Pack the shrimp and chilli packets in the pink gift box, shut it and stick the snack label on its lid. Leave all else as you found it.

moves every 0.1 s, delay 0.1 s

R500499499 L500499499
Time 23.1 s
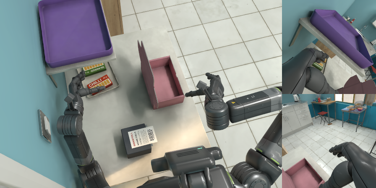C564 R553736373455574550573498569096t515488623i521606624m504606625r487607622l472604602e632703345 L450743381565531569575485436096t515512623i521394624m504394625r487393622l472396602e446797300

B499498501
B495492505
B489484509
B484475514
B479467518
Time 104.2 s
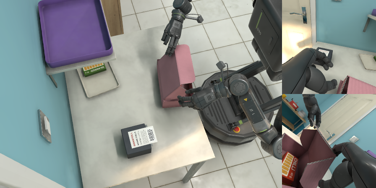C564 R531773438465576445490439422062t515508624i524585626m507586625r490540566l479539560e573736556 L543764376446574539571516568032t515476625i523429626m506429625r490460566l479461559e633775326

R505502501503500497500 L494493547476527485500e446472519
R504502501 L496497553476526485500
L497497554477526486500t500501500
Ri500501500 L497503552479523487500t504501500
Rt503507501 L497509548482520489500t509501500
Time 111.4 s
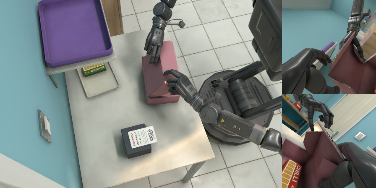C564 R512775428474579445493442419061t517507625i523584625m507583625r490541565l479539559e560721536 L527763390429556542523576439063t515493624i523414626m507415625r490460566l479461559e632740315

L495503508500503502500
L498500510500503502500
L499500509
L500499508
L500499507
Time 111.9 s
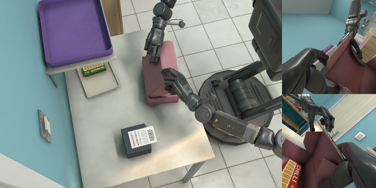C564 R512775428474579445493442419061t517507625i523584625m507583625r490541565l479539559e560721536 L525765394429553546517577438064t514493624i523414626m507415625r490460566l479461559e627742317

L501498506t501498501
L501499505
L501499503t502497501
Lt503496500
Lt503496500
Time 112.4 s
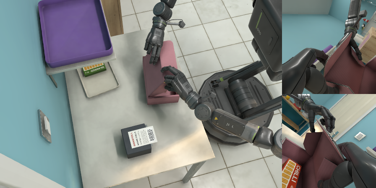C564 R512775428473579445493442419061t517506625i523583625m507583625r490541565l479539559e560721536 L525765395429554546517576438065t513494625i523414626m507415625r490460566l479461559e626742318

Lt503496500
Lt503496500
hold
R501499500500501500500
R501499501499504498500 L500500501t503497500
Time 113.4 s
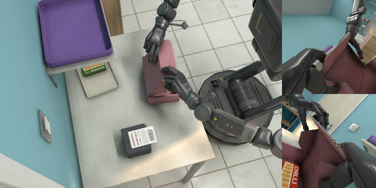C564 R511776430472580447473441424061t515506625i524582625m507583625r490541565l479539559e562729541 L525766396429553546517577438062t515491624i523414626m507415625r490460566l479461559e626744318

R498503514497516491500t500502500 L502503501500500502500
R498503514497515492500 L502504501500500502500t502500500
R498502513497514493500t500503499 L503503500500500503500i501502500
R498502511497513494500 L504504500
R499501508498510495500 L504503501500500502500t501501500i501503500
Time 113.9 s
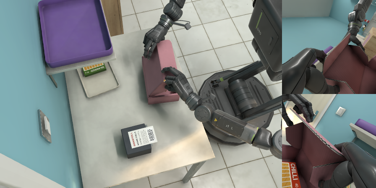C564 R510778436470582451446443438062t515508624i524585625m507585625r490540566l479539560e567746547 L525767396427550546514577438062t516491625i524412626m507415625r490460566l479461559e627746318

R500501505498507496500 L503503501500500502500
R500500504499504498500 L503503501i500504500
R500500502499502499500t500500501
Lt501500500i499504500
hold
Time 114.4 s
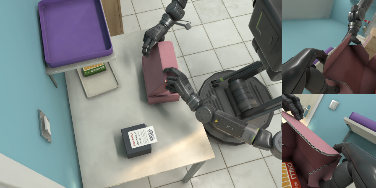C564 R510778438470582451438444444062t515508624i524585625m507585625r490540566l479539560e568750549 L527768396425548546512578438063t516492625i524413625m507415625r490460566l479461559e628749318

hold
Lt501500500i499504500
hold
L502501500499500501500i500505500
R502500500 L503502501
R503501501t499500500 L505504502499500502500t501499500
R503502501 L506505503500499503500
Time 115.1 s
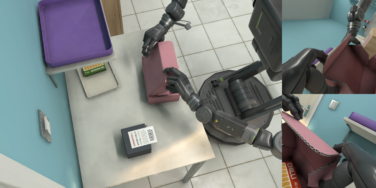C564 R510779438470582451438444444062t515508625i524585625m507585625r490540566l479539560e568750549 L527768396425548546511577438064t515493624i524414625m507415625r490460566l479461559e629749318

R503502501t500499500 L508507503500499504500
R504503501t501500500 L509509503499500505500t501498500
R504504502 L510511502499500506500t502498500
R503505502 L511511502499500506500
R503505503 L511512502499500504500t503498500
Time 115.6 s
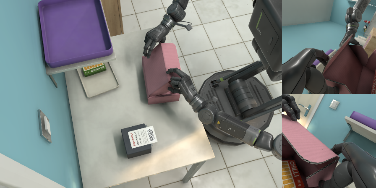C564 R511781439470582451438444444063t514508625i524585625m507585625r490540566l479539560e569752549 L530771397421542545505578437064t514493624i524415625m507415625r490460566l479461559e632755318

R503505503 L510511502t503497500
R503504503 L509510501i500503500
R503503503 L508510500
R503503502 L506507499t503498500
L504505499
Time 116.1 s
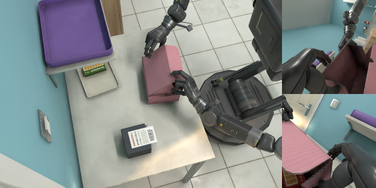C564 R512783440470582451438444444062t515508625i524585625m507585625r490540566l479539560e571753550 L535776397420540545502577437063t515492624i524414625m507415625r490460566l479461559e635759318

R501500500 L502503499
hold
hold
L501500500
hold
R501496503t500504500i500495500m500495500 Li500505500
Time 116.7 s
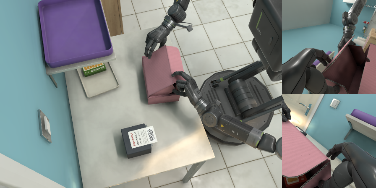C564 R513784440470582451438444444062t515508625i524585625m507585625r490540566l479539560e571754551 L536778397420540545502577437063t516492624i524413625m507415625r490460566l479461559e636760318

R500491508t500510500i500489500m500489500
R501484514502501499500t500511500i500488500m500488500
R504477517504503497500t500511500i500493500m500493500 Lt501500500
R510470517507506493500t500503500i500495500m500495500 Lt501500501i499505501
R518465514512508489500t500503500i500497500
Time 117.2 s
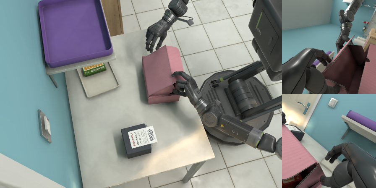C564 R513777446471584455435448444038t515520625i524573625m507573625r490540566l479539560e572748554 L536778397420540545502577436063t516492624i524414625m507415625r490460566l479461559e636760318

R524464506516511486500t500500499i500499500m500499500 Li499506500
R526467495518513485500t500506499i499497500m500497500r500500499l500500499e478464475 Lt501499500
R524476481517514486500t500501500i500499500m499500500r500501500l500499500e469467458 Lt500498500i500501500m500501500
R520488465515514488500t500504500i500498500m500498500l500500499e464472442 Lt500493500i500501500m500504500r500500498l500500499
R515499455512513491500t500500501i500501500m500501500r500500501l501500500e466479435 Lr500500497l500500497
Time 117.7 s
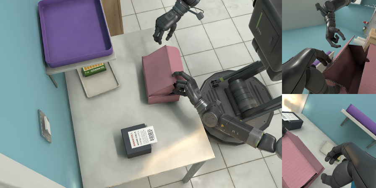C564 R525763445486597483416479450032t515523624i524570625m506570625r490540565l478539559e565732547 L536778397420540545503577436063t515492625i524414626m507415625r490460566l479461559e636760318

R511502456509511493500 Li500504500r500500497
R509504464507509496500t500499500i500501500 Lm500503500r500500497l501500497
R508506474504506499500 Lt500498500r500500497
R509509482501504502500 Lt501499500i499504500m500502500r500499498l500499498
R509513489498502505500 Lt501500500i499503500m500501500
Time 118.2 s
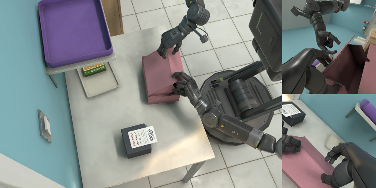C564 R530766427492600497408492463032t515523624i524570625m506571625r490540566l479539559e553725519 L536778397420540545503577437060t515489625i524413625m507417625r490460561l479461555e636759318

R509514492497500507500 Ll500499500
R508514495497500507500 Lt501501500i500502500m499500500r500500501l500500501
R506509496498500506500 L499498500500500498500r500500502l501501502
R504505499 L498494499499500494500r500500502
R501501500 L497489499498501489500m501500500r500500502l500501502
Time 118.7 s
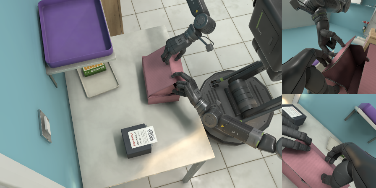C564 R533772423482598494409481464032t515523624i524571625m506571625r490540566l479539559e552729515 L536778397421541545504577437061t515491625i524413625m506417625r490460562l479460556e636759318

L497485499497502484500m501498500
L496484498497502480500t499501500m500497500r500500502l500500502
L496483497497502479500m500498500r500500502
L492485498496502479500m500499500r500500502l500500502
Rt501501500i500499500 L484488499493503481500
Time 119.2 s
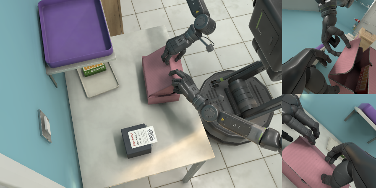C564 R533772423482598494409481464033t515523624i524571625m506571625r490540566l479539559e552729514 L534772395438565545524570433062t515492625i524414625m506414625r490460565l479461558e631740316

L471493503489505482500
L455499507485507483500
L446504511482509484500e435455564
L447508514482509486500l501500500e437479567
Re500498501 L451512516483509488500e444503565
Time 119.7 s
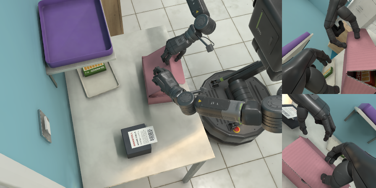C564 R533772423482598494409481464033t515523624i524570625m506571625r490540566l479539559e552729514 L516773397465588533533544416063t515492625i524414625m506414625r490460566l478461560e608712334

L459520522484509492500e451525559
L465529528485509495500e457539558
L476535530488508497500e467545550
Rt500501500 L484533527491507499500e478543542
L493527518495505500500e489534526
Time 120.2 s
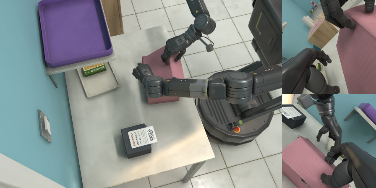C564 R533772424482598494409481464032t516523624i524570625m506571625r490540566l479539559e552729514 L499786408480597514523518404063t515492625i524414625m506414625r490460566l479461559e585723363

Rt499501500 L500524511497503501500e494524513
Rt499501500 L504519505e499514501
L507515504
Rt499501500 L506509501
L504503500500500500500
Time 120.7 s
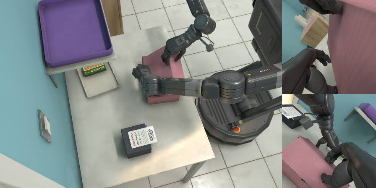C564 R533772424482598494409481464032t515524624i524570626m506571625r490540566l479539559e552729514 L499797413480597511518515403063t515492625i524414625m506414625r490460566l479461559e583733369

hold
Rt499501500
Lt501501499
R502500500499500502500
R503502501497500506500 L501499500t502501499
R503504502496500511500 Li501500500
R503505502494500515500
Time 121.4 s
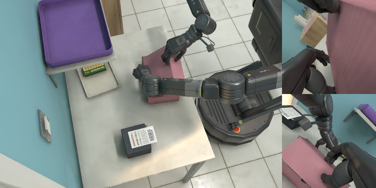C564 R533772424479597492409478464032t515524625i524570626m506571625r490540566l479539559e552729515 L499797413480597511519515403063t514492624i523414625m506414625r490460566l479461559e583733368

R502506502494500517500
R502507501493500518500t499500499 Lt501501501i500499500
R501507501493500518500e500515501
R500507501493500518500e500515501
R498507501493500518500e500516500 Lt501500500
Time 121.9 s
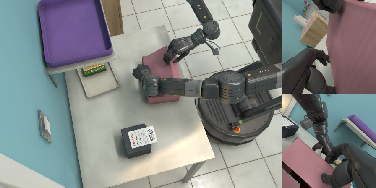C564 R533775424454587482419450468031t515524624i524570625m506571625r490540566l479539559e552736516 L499797413480597511519515403064t515493624i524414625m506414625r490460566l479461560e583733368

R498509501493500517500t500500501
R498509501494500515500
R499507501495500512500t500500501
R500505500497500509500 Lt501499500
R500503500
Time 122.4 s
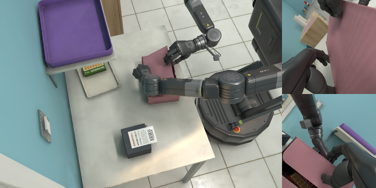C564 R532778424434570474435429474032t515523625i524570625m506571625r490540566l479539559e552744515 L499797413480597511518515403064t515493624i524414625m506414625r490460566l479461560e583733369

Ri500501500
Ri500500499 Li500501500
Ri500499500
R499501500499500501500i500499500
R501506501498500505500 Lt502500500
R504512501497500509500 Li501500500
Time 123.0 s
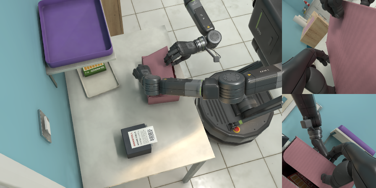C564 R532779424431567473438426475033t515523625i524571625m506571625r490540566l479539559e553746515 L499797413480597511519515403063t515492624i523414625m506414625r490460566l479461560e583733368

R507517501497499510500t500500499e501516494
R507517501497499507500e502515494
R505511501501500497500e501504499
R502503499505501487500e499492503
R501498499507500483500t500505499i500497499m500497499r500500499 L499497500
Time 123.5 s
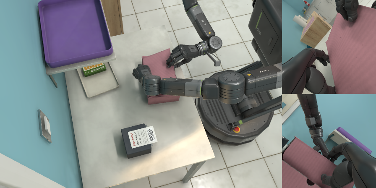C564 R535785425425560470445420478034t515522624i524572625m506571625r490540566l479539559e553752513 L499797413480597511519515403063t515492624i524414625m506414625r490460566l479461560e583733368

R501499499506500485500t500509499i500496499r500500497l500500498 L497495499
R501499499504500491500 L497495499
R501499499t500507499r500500497l500500497 Lt499500500i499500500
Rm500497499r500500497 L500498500
Ri499496499l500501498
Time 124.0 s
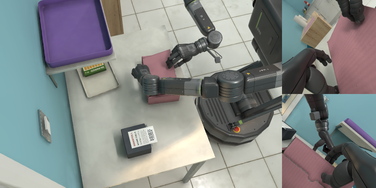C564 R535785425439575476430434472030t516525624i524571625m506570625r490540563l479539557e553747514 L498796413480597511519515403063t516492624i524414625m506414625r490460566l479461560e582734370

Rt499504499r500501498l500501498
R500500499501500498500i499496500r500501498 L501495499t499494500i500505500m500505500
R501501499503500492500i500496500r500501498l500501498 L501487498t499489500i500511500m500511500
R501503499505500487500r500501498e499490502 L502479493501497501500t500488500i500512500m500512500
R502507499507500484500i500498500m500498500 L506475485503493502500t500489500i500510500m500510500
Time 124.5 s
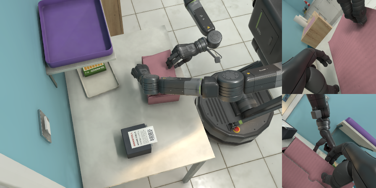C564 R535786425442578477427438471028t515526623i523569625m506569624r490541560l479541554e553747515 L498795412480597511519515403053t515487624i523420625m506419625r490460566l479461559e582733370

R503511499506500487500t500500501i500499500m500500501 L510476474507489504500t500497500i500501500m500502500
R504516499503499493500r500500501l500499501 L515479464511485507500t500502500i500501500m500501500
R504518500500499499500t500498501i500501500r500500502l501499502 L518481458514481508500t500498500i500502500m500502500
R503518500499500503500t500496500i500503500m500503500r500499507l501498506e501512498 L520482455515479508500m500503499
R502514500499500503500t500496500i500502500e500509497 L520484456516479508500t500499500m500502500
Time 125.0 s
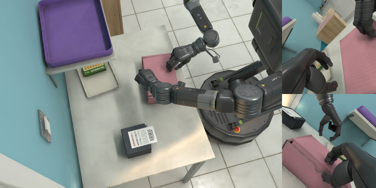C564 R537792425456588483418453467026t515527624i523568625m506569625r490541560l478540554e553746515 L502784399469593518536529412038t515480624i523428625m506428625r490460566l479461559e594723347

R501508500499500502500 L519487456516479509500t500498500i500501500m500501500
R501496501m500501501 L519492458516479509500t500499500
R503483501 L518494460516479509500
R501474502501497499500 L518499462515479508500
R494474505504491497500m500499500e502473521 L516502465514480508500
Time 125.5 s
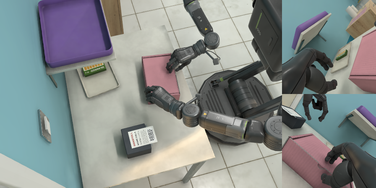C564 R538793425453587482420450468032t515523624i523570625m506571625r490541566l479539559e553748515 L510778378447581527558557442032t515477624i523430625m506430625r490460566l479461560e618733322

R485479509507486495500e505466532 L515505468513481508500
R480484511508482493500 L513507471513483507500
R478489512509479492500 L512509473512484507500
R477490512509478492500 L511508474512484507500
R475490513510476491500 L512508473512483507500
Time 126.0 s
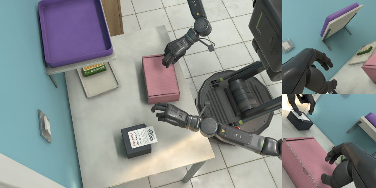C564 R531785428466592482427462443032t515523624i523570625m506570625r490541566l479539559e556734529 L517780361430567524563574476032t515477624i523430625m506430625r490460566l479461559e638759317

R474490513510476490500 L512509473512483507500
R476489511509478491500 L509510477510486507500
R479490509508480493500e503475496 L506510482508489506500
R481491508507481494500e499491493 L503511486506491506500
R480492509508481493500e495505491 L500516490504494507500
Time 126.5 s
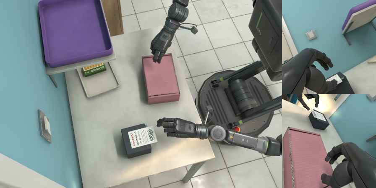C564 R519780434486598489450483415032t515523624i523570625m506570625r490541566l479539559e560718533 L521784349418555516556583505032t515477624i523430625m506430625r490460566l479461559e650784327

R480492509509480492500e491512485 L497522493502496508500
R484493508508481493500e491512484 L496522496500498507500
R488494505505485495500 L496518498499499505500
R495496503503492497500 L498509500499500503500
hold
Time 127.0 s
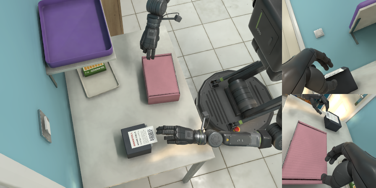C564 R510777438499600499477499403032t515523624i523570625m506570625r490541566l479539559e557722527 L520794345412545512546588511032t515477624i523430625m506430625r490460566l479461560e650801344

hold
hold
R500500501
Rt500504500i500496500m500496500 L498499500t500495500i500505500m500505500
Rt501503500i500499500m500498499 L493499498
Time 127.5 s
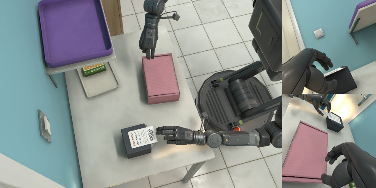C564 R510777438500600501479501402032t515523624i523570625m506570625r490541566l479539559e556722526 L519794345411544512546588511032t515477624i523430625m506430625r490460566l479461560e650802346

Rt500501500m500498500 L487498497t500495500i500505500m500505500
Ri500501500 L484498496t500495500i500505500m500505500
Rt500504500i500498500m500497500r500500499 L485499497t500496500i500505500m500505500
Rt500499500i500500501m499500500r499500500 L487499498t500496500i500506500m500505500
Rt500504500i500498500m500498500 L492498498t500495500i500506500m500505500
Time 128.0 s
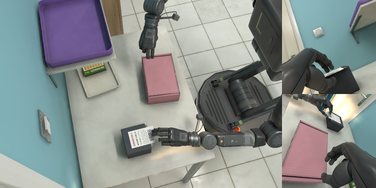C564 R510777438500600501479501402027t515526624i523568625m506567625r490541566l479539559e556722526 L513794344411544512546588511016t515469624i523438626m506438625r490460566l479461560e644801346

Rt500500501m500500501r500500501 L496498499i500506500m500505500
Rt500503499i500498499m500498499 Lt500495500i500506500m500505500
Rt500499500i500499500m500501500 Lt500495500i500506500m500505500
Rt500499500m500501500 Lt500495500m500501500
Lt500498499i500502499m500502499
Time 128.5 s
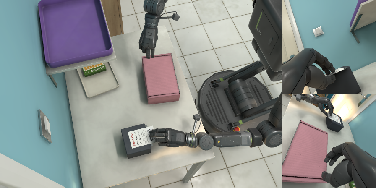C564 R510777438500600501479501402022t515528624i523566625m506565625r490541566l479539559e556722526 L511794343411544512546588511003t515463625i524447626m506445626r490460566l479461560e641800346

L502496501t500495498i499503498m500504498r500500499l500500499
L503489501t500491496i499506497m499507496r500500497l500500497
L507479502t501490496
L511471502t502490497i499506498r500500497l501500497
L514465505i498505498r500500497l501499498
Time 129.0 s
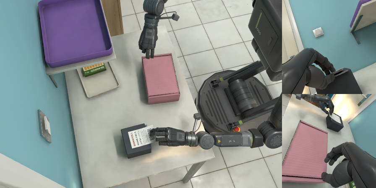C564 R510777438500600501479501402024t515527624i523566625m506567625r490541566l479539559e556722526 L511791343411544512546588511000t515460623i524449625m506448624r490460563l479461557e642799344

L514464511m500504499l501499498
L514467525500501501500r500500497l500500498
L513476544500502501500l500500498e503496495
L512485559500503501500r500499497l500500498e498504504
L511487567500504502500e494509511
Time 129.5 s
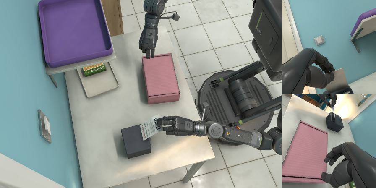C564 R510777438500600501479501402024t515527624i523566625m506567625r490541566l479539559e556722526 L518776353411544513545589511000t515460624i523449625m506448625r491460559l479460554e647793335

L511490569500504502500l500499498e490513518
L512492570500504502500r499499498e488516523
L512497569500503501500e488518528
L512500569500504501500e488520534
L511502567499504502500e490520537
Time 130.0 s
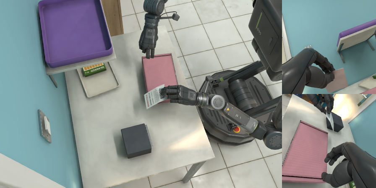C564 R510777438500600501479501402024t515527624i523566625m506567625r490541566l479539559e556722526 L523772387411542518544590508000t515460624i523449625m506448625r490458556l479459551e642800345

R501499500 L511504564e491520540
L510504555500502501500e493517536
L508502541500502501500e496512529
L505501526e498507518
L503500512
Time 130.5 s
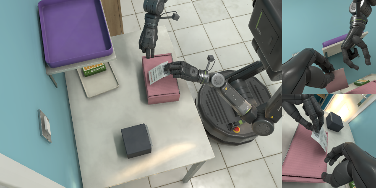C564 R510777439500600501479501402024t515527624i523566625m506567625r490541566l479539559e556722526 L528774416411540522542591506000t515460624i523449625m506448625r490458556l478459551e639809362

L502500503500501500500
hold
hold
R501503485500495500500 L504511500
R500507469500490500500 L507523500
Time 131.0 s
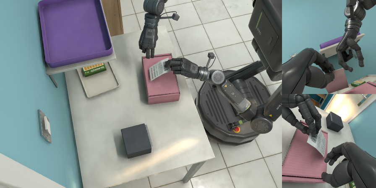C564 R510777439500600501479501402024t515527624i523566625m506567625r490541566l479539559e556722526 L528774419411540523542591505000t515460624i523449625m506448625r490458556l478459551e638809364

R501516456500486500500 L509530500
R501521454500486501500 L508526499
R503523462500488501500e493517460 L507523500
R504521474500491501500e496513471 L507520501
R503518488 L505512501
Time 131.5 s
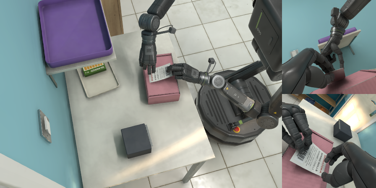C564 R510785420500600501499501400024t515527624i523566625m506567625r490541566l479539559e551730508 L532787419411540523542591505000t515460624i523449625m506448625r490458556l478459551e650814373

R501517496
R500513500
R501509500
R501507501t500501500
hold
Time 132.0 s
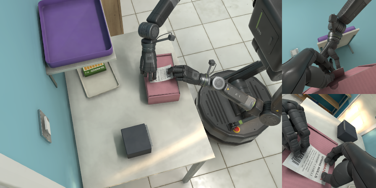C564 R510792417499600500503500400024t515527624i523566625m506566625r490541566l479539559e551734504 L533790419411540523542591505000t515460624i523449625m506448625r490458556l478459551e653815376

R501507501i500501500
hold
hold
L500498500t501495498i499503499m500502499r500499500
L500496500500500499500t499500500i500501500m500501500r500500499
Ri501501501 L499494500501500495500t500501500i500499500m500499500r500501500
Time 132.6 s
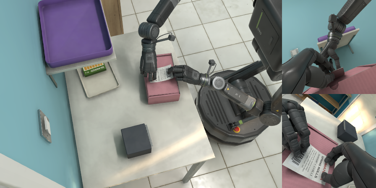C564 R510792417499600500503500400024t515527624i523566625m506566625r490541566l479539559e551734503 L533790419411540523542591505000t515460624i523449625m506448625r490458556l479459551e653815376

R501506501t500502500 L498493499502500489500t500502500i500498500m500498500r500501500
L497494499502500484500t501502500i500497500m500497500
L498496499502500483500t501503500i500496500m500496500r500499500
Rt499502500i500502500 L499498500502500483500t500507500i500492500m500493500r500501502l500501503e472482476
L500499500502500484500t500507500r500500504
